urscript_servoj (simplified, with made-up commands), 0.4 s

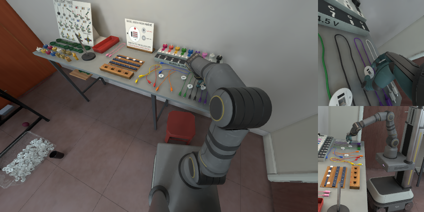R joints -6 13 1 99 -41 70 100, 485 -56 12, 0 -2 -100, 21 -98 2, 16, tips 14 19 90, 14 59 92, 5 37 54. Torso joints 240. Base. Camera 11 165 479, 56 5 -83, 9 -100 0
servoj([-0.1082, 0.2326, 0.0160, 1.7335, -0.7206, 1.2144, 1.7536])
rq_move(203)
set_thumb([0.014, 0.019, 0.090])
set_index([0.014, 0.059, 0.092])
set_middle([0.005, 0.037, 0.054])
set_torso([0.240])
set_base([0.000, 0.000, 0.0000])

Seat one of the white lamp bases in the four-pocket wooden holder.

servoj([-0.1429, 0.0815, 0.0660, 1.8175, -0.7168, 1.1669, 1.5833])
rq_move(250)
set_thumb([0.015, 0.024, 0.089])
set_index([0.015, 0.054, 0.090])
set_middle([0.005, 0.038, 0.052])
